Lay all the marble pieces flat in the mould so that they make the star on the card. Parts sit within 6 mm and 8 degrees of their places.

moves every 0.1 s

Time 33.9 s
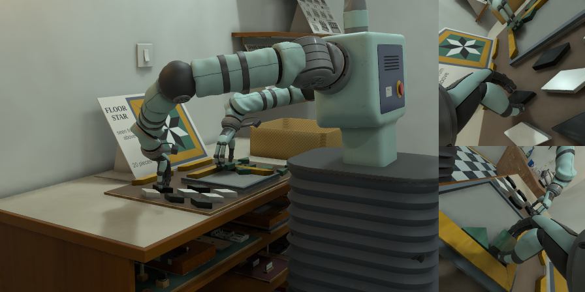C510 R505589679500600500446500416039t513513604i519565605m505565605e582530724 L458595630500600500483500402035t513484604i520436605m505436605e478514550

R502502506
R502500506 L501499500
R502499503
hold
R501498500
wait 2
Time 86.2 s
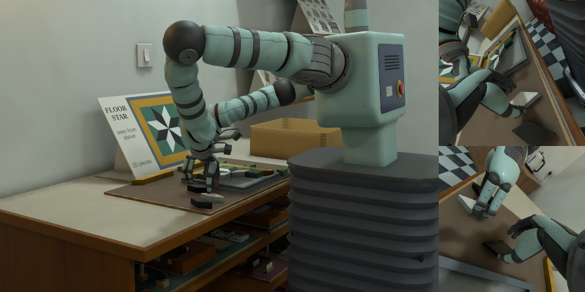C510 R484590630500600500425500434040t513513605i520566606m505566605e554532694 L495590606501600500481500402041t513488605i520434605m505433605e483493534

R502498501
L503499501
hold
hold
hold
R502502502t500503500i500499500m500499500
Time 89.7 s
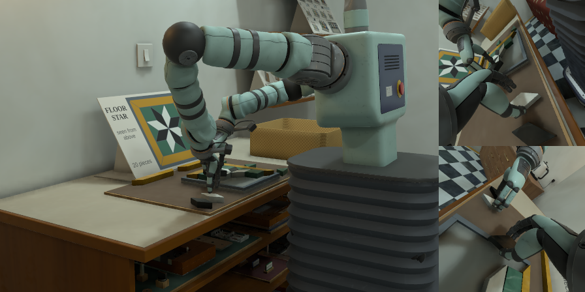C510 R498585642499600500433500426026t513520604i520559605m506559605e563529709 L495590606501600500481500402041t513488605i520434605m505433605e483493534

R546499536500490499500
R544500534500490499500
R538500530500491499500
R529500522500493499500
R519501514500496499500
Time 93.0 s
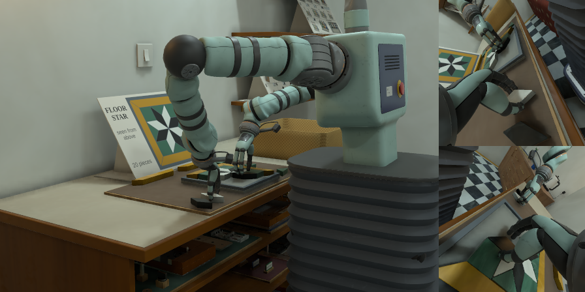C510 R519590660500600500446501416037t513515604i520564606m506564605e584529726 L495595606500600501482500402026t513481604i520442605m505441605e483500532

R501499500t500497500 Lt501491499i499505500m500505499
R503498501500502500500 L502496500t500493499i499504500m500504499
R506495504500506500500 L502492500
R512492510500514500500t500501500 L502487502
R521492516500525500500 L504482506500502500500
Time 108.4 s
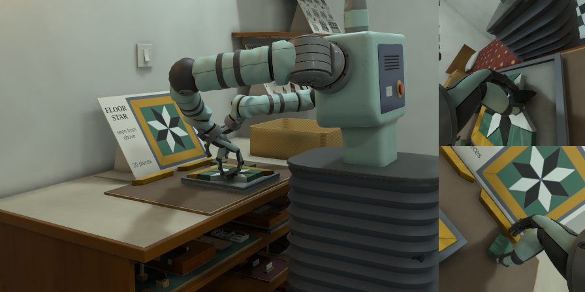C510 R498590718500600499409500541053t512506605i520573605m506573605e592538725 L507590652499600500402499481030t513483605i521441606m506440605e480513585

Lt500502500i500497500m500497500
Lt500503500i500494500m500495500
hold
Li499495500
Li499498500
Li500501500
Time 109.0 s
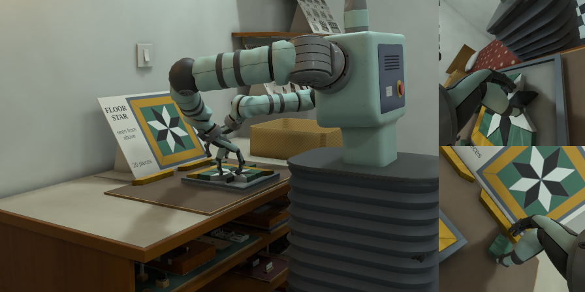C510 R498590718500600499409500541054t512506605i520573605m506573605e592538725 L507590652499600500402499481039t513486605i520434605m506435605e480513585

Lt499500500m499500500e501516495
Le502527490
L500498499500500500500e504530490
R502497500 L501497499e505526493
R505495506 L501491499e502511496
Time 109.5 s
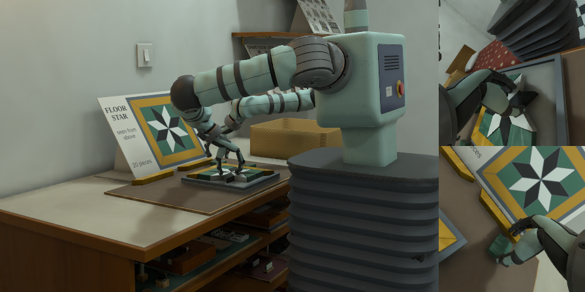C510 R498589718500600499409500541054t512506605i520573605m506573605e592538725 L507589652500600500402500481038t512486605i520435606m505435605e482525581

R511492515 L501485500
R519490527e518487512 L502487502500497500500
R525491537e525484514 L503493504500494500500
R528493541 L504496508500488500500
R527495539501500500500 L505498513500481500500
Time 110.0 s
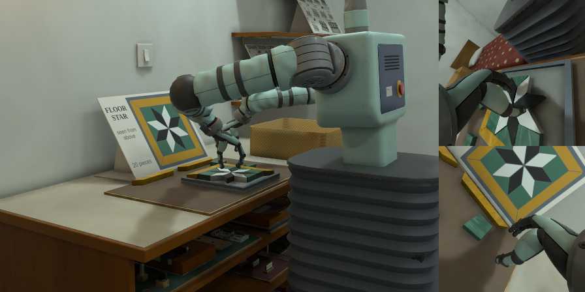C510 R509586734500600499409500541054t512506605i520573605m506573605e604531731 L509585654500600500404500471038t512486605i520435606m505435605e481523580

R520496528 L507499518500475500500
R512497516 L509499522501468500500
R505498507 L510498527501461500500
L511498531501457500500
L512498532501456500500
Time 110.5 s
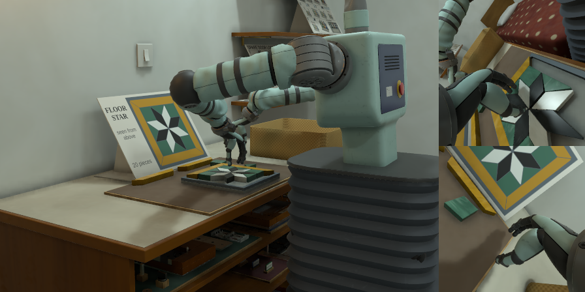C510 R515585743500600500409500541054t512506605i520573605m506573605e609529733 L513585668499600499442499419038t512486605i520435606m505435605e481520583

L514498532501456500500
L515498534501454500500
L515498537502450501500
L513497537502450501500
L512497535502453501500
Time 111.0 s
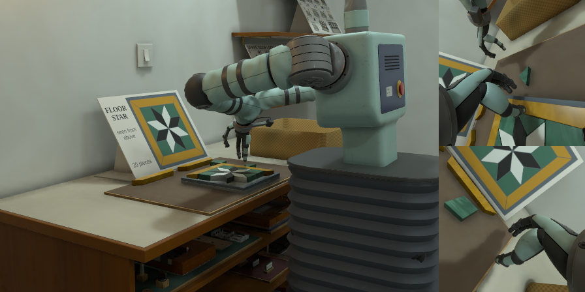C510 R515585743500600500409500541054t512506605i520573605m506573605e609529733 L520585688501600499527498404038t512486605i520435606m505435605e491524602

L512499530501458502500
L511501526501464502500
L509504520501471502500
L507508514501477502500e534502526
L505509509501484501500e525496520
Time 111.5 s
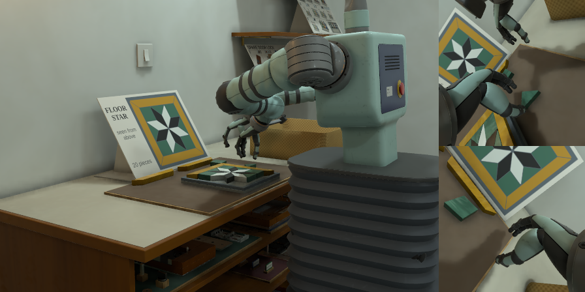C510 R515585743500600500409500541054t512506605i520573605m506573605e609529733 L525587702500600500579500438038t512486605i520435606m505435605e511529621

L503506505500491501500e517496513
L501502501500496501500e509498507
L500499499
hold
hold
hold
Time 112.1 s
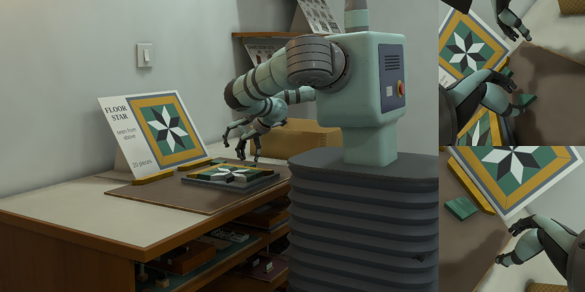C510 R515585743500600500409500541054t512506605i520573605m506573605e609529733 L526589703500600500584500445038t512486605i520435606m505435605e515528624

L500503499t500499500i500501500
L499507499t501494499i499503499m500503499
L500508499t500498500i500503500m501502500
L500508498t500497500i500502500
L500506498t500494499i500503500m500503500
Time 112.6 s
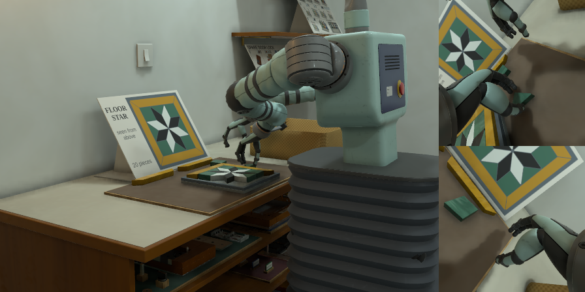C510 R515585743500600500409500541054t512506605i520573605m506573605e609529733 L525594704500600500584500445032t513483604i520438605m506437605e516530624

L500504499t500501500i500501500m500501500
L500502499t500502500i500499500
Li500499500
hold
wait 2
Lt500495500i500505500m500505500
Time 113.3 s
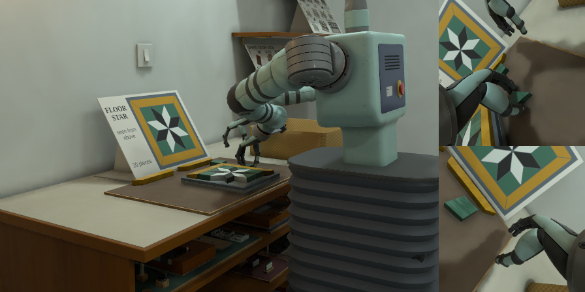C510 R515585743500600500409500541054t512506605i520573605m506573605e609529733 L525595704500600500584500445032t513483604i520439605m506439605e517531624

hold
Li500505500m500505500
Lt500501500i500505500m500501500
Li500505500
Li500505500
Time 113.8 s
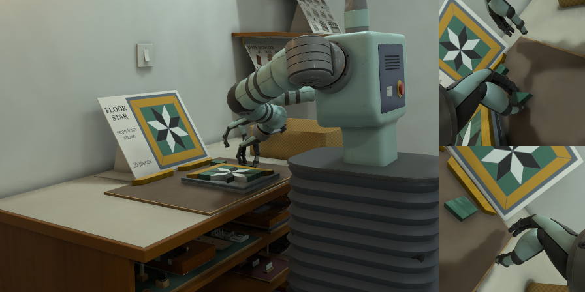C510 R515585743500600500409500541054t512506605i520573605m506573605e609529733 L525595704500600500584500445024t512481604i520446606m506442605e517531624

Lt500495499i500500499m500502499
Lt501490498i499501499m500504499
L501497498t501493499i499500499m500503499
L500493498i499502499
L500487498t500494499i500503499m500504499e496491501
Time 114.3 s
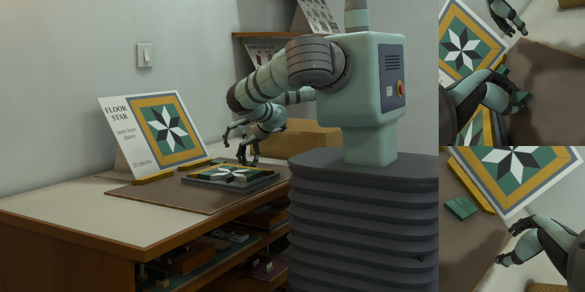C510 R515585743500600500409500541054t512506605i520573605m506573605e609529733 L525594704500600500584500445022t513479604i520445605m506443605e516530624

L500481498e494485502
L499479496500503499500
L497481490500507499500
R498498495 L492487481500514500500t501493499
R494498489 L487493471500522500500t501492498i499504499m500504498
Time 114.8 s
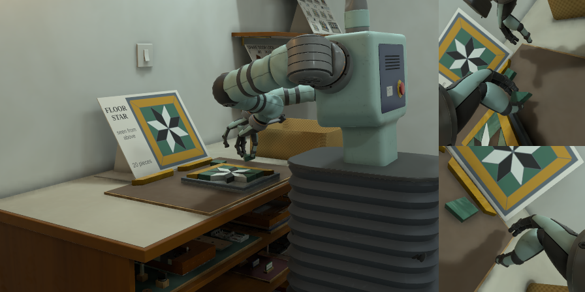C510 R514585742500600500409500541054t512506605i520573605m506573605e609529733 L523585698500600500573500432021t513479604i520446605m506443605e506524619

R487499478 L482497460500530500500t501491498m500505498
R479500466 L478499450500537500500t501490498e450489443
R475502459 L475499444499543499500e454482435
R474505457 L474499440498547499500e462475433
R478506464 L477499443499544499500e474467444
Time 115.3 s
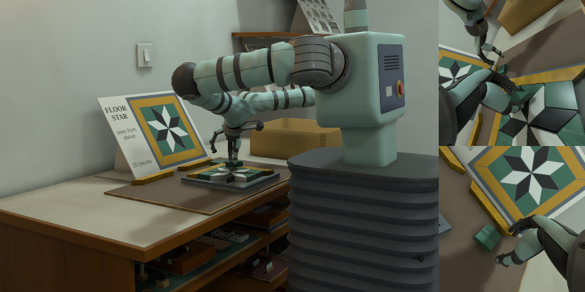C510 R501588723500600500409500541054t512506605i520573605m506573605e597535728 L510586669499600500506500400021t513478604i520446605m506443605e482516588

R487505476 L481499452500537499500
R493503486 L483499459499533499500
R497502493 L483499465499528499500e496469483
L483498470500524500500e497497476
L490500476500520499500e497514474
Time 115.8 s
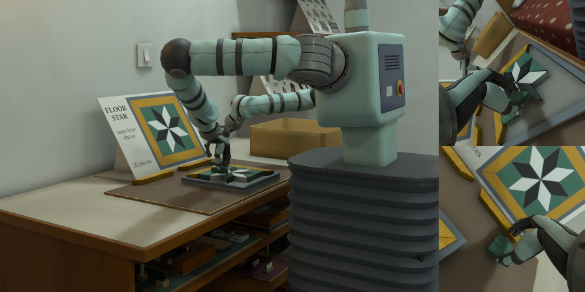C510 R498589718500600500409500541054t512506605i520573605m506573605e592538725 L501585650499600500453500412021t513478604i520446605m506443605e477501571

L494500483500513499500
L497500491500506499500
L500499497t500493499i499503500m499504499
L501499499499501500500t499494499
hold
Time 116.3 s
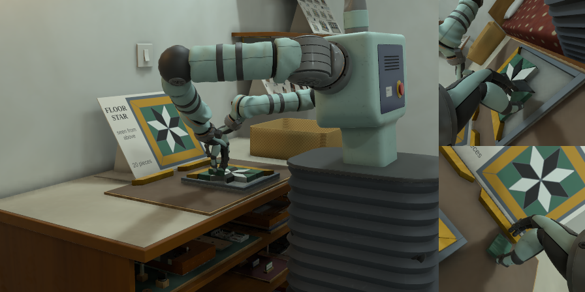C510 R498589718500600500409500541054t512506605i520573605m506573605e592538725 L499586646501600499445500417021t513479605i520446605m505443605e476506566

Li500503499
hold
hold
R501501499m500499500 L502499501
R502505500499500500500t500505500i500498500m500497500 L503500503
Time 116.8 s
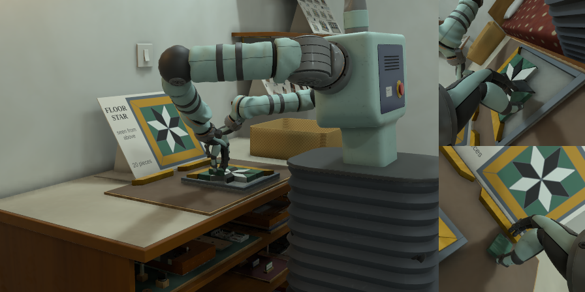C510 R498590718500600500409500541053t512506605i520573605m506572605e592538725 L500586647501600499445500417021t512479605i520446605m505444605e476506566

R502507500t500502500m500498500 L503502502500501500500
R501508499t500503500m500498500 L502503500
R501507499t500499500m500500499 L501504499
R501504499m500500499 L501505499
R501502499m500501500 L501504501
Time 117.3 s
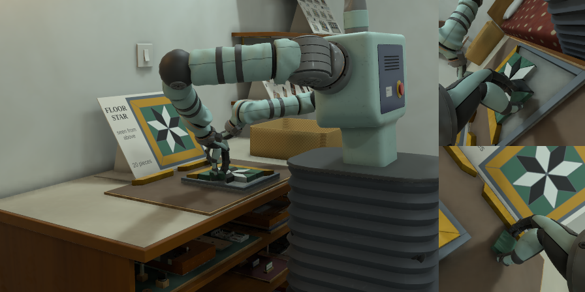C510 R498595718500600499409500541050t512508605i520571605m505570605e592540724 L500589647501600499444500417021t512479605i520446605m505444605e477508567

L502502503
R501499500 L502500503
L502499502
hold
hold
hold
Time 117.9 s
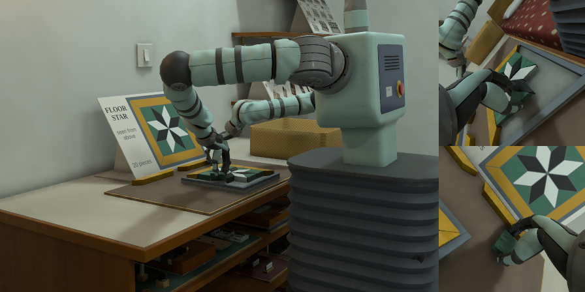C510 R498595718500600499409500541050t512508605i520571605m506571605e592540724 L501590649501600499444500417021t512479605i520446605m505444605e477509569

hold
hold
R501498500
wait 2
Rt500502500i500497500m500497500 Lt501495499i499502500m501502500
Rt500504500i500495500m500495500 Lt500498500i500501500m500501500
Ri500495500m500495500 Lt500501500i500499500m500499500
Rt500504500i500495500m500495500 Lt500501500
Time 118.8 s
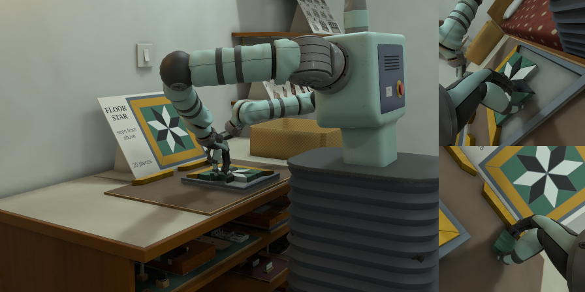C510 R499595718500600499409500541043t513511605i520566605m505567605e592540724 L501590649501600499444500417023t512480605i520445605m505443605e477509569

Rt500504500i500495500m500495500 Lt500502500i500498500m500498500
Rt500501500i500499500m500499500 Lt500502500i500497500m500497500
Rt501505499i499498499m500499499 Lt500505500i500492500m500493500
Rt501510499i499496500m500497499 Lt500504500
Rt501511499i499495500m500496499
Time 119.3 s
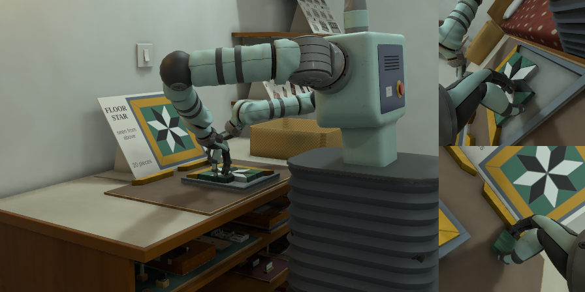C510 R499595718500600499409500541040t513512605i520565606m506565605e592540724 L501590649501600499444500417035t512485605i520437605m505437605e477509569

Rt501512498i500494499m500494499
Ri500493499 L500498500t501500500
R501495500 L497496501501496500500
R501490499 L492493502501492500500m500501500
R501484497500499500500 L483492505500484501500
R502480494500497500500 L474492509500476501500e501476512
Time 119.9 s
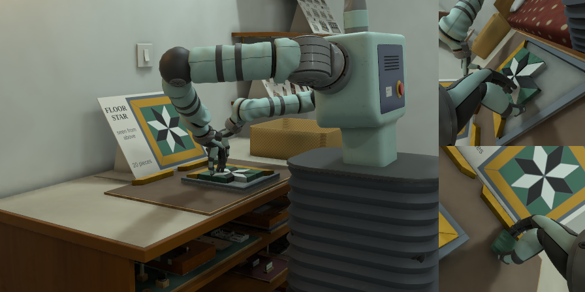C510 R499591718500600499409500541040t513512604i520565605m506565605e593539725 L496588650500600500456500410036t513485605i520437605m505436605e476505569

R503482489500495500500 L469494511500471500500
R503486485500492500500 L467497512500469500500e504476522
R505490478500488500500 L463498513500466501500e501502508
R507493467500483500500 L454498516500459501500
R508496455500477500500 L446498518500453502500
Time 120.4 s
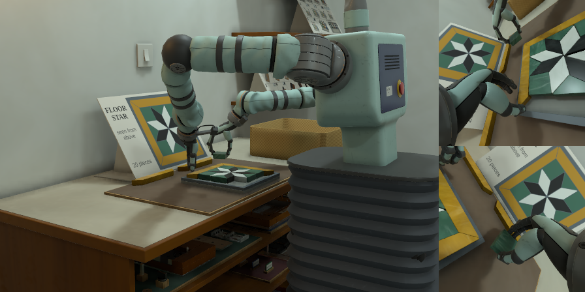C510 R501585707500600500402500522040t513512604i520565605m506565605e594536727 L475587658501600499518499402035t513485605i520437605m505437605e477501575

R510498446500472500500 L447499517500453502500
R512499440500469500500 L453500516501458502500
R513499436500466499500 L461502514501465502500e508514528
R514498434499465499500 L471505510500473502500
R513498435499466500500 L482505506500482502500
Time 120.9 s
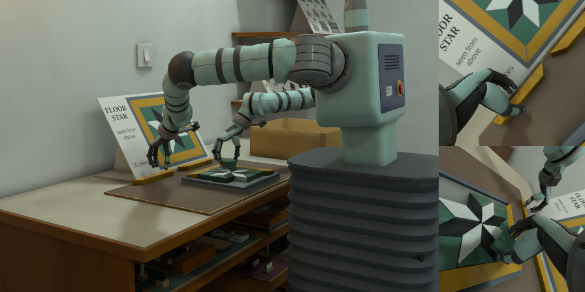C510 R507585675500600501407500463039t513512604i520565605m506565605e589537724 L451588666501600500579499438035t513485605i520437605m505437605e480510586

R512498438499468500500 L491503502500490501500
R511497443499471500500 L497501499
R510498451499474500500
R508499461500479499500
R506500472500485500500
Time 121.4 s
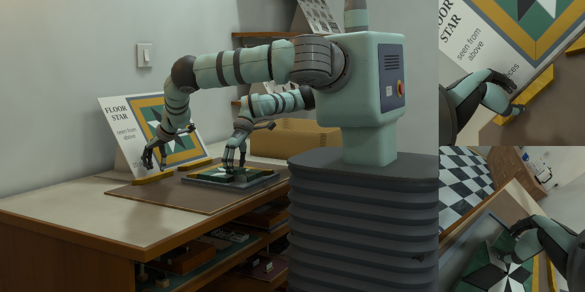C510 R512585646500600501437501422039t513512604i520565605m506565605e577538717 L449590667500600500584500445035t513485605i520437605m505437605e481512589

R504500482499491500500
R503499490499495500500
hold
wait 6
Rt500512499 L501498500
hold
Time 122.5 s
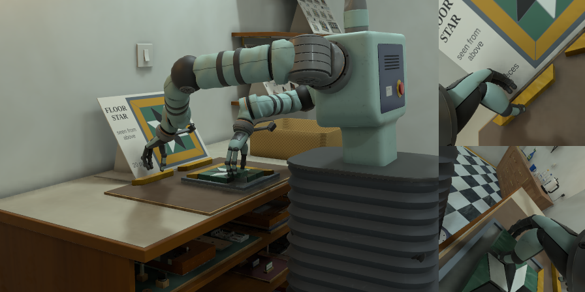C510 R513586641500600500445500417039t513512604i520565605m506565605e574538715 L449590667500600500584500445035t513485605i520437605m505437605e481512589

hold
R500499500500498500500 L501502499t500498500i500502500m500501500
R499500501500497500500 L501505499t500496499
R500501501 L501507499t500492498i499504499m500503499
R501502500500499500500 L501508499t500498500i500501500m501500500
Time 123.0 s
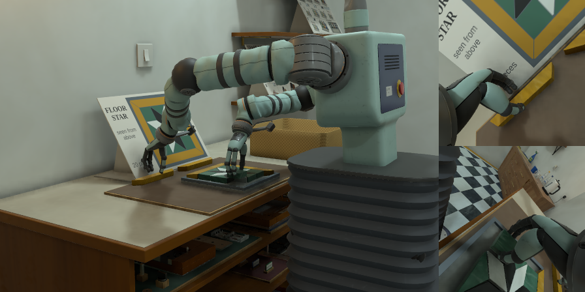C510 R513586642500600500447500415039t512512605i520564605m506565605e574538714 L449592667500600500584500445029t513481604i520439605m505438605e482514589

R501503499 L501506499t500502500m501501500
R501504500 L501504499t500503501
R501504502 L501502499
R502503503 L501500499
R502501503
